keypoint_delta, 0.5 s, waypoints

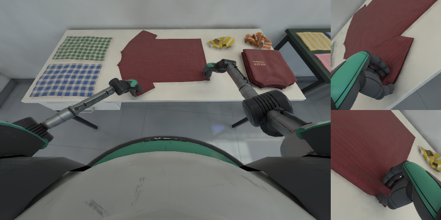R 290 609 561, 0 100 1, -16 -1 99, 27, tips 15 27 125, 21 68 126, 4 68 125, -12 67 122, -28 69 109. L -191 609 420, 0 100 0, -13 0 -99, 26, tips 15 -26 125, 21 -67 125, 4 -68 125, -12 -67 122, -28 -71 109. Base. Head 0 63. Camera 1405, 0 90 43, 100 0 0

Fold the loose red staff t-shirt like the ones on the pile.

R500502500498501515503501482t500510500i500489500m500492501r500489500l500490500 L500503500501500514497500482t500491500i500509500m500507501r500510500l500511500 B500500500 E500500
